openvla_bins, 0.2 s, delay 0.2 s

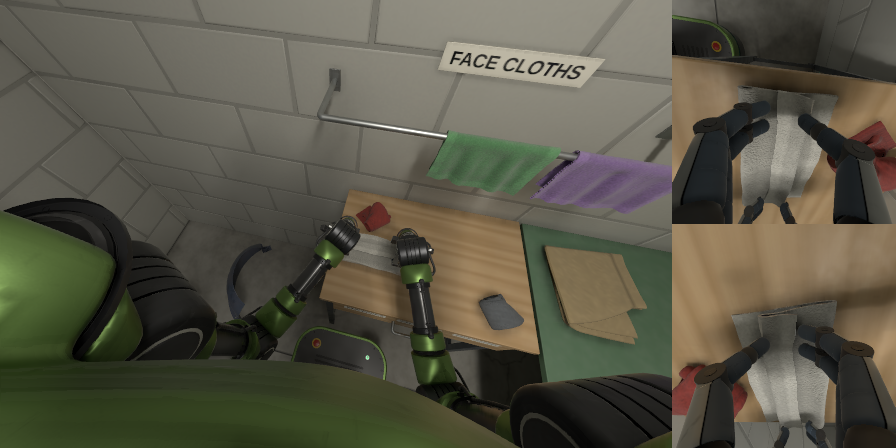R 223 111 853, 2 44 90, -27 86 -42, 31, tips 0 -24 146, 12 23 147, -12 23 146. L 36 72 876, 1 44 90, 21 -88 43, 30, tips 0 24 145, 12 -23 147, -12 -23 146. Base. Head 14 60. Camera 1637, 0 -50 -87

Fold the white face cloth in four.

128 131 130 126 127 127 63 128 128 128 128 128 128 128 128 128 128 129 133 126 128 128 62 128 128 128 128 128 128 128 128 128 128 128 128 128 128
